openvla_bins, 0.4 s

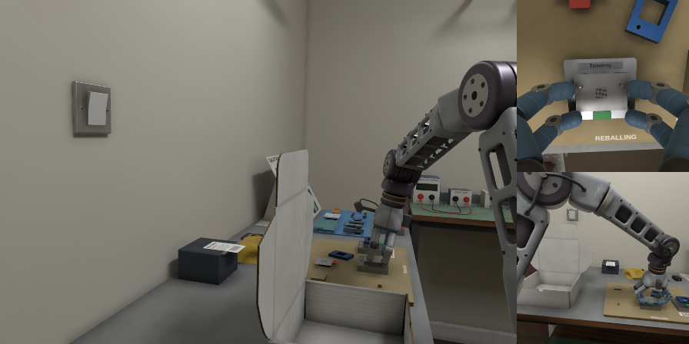R 310 227 1024, -20 96 19, 32 -12 94, 51, tips 18 -35 131, 18 32 131, -18 32 131, -18 -32 131. Camera 360, 2 -99 -10

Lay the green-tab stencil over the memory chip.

125 116 130 132 132 128 94 128 130 128 128 126 127 128 126 128 128 131 128
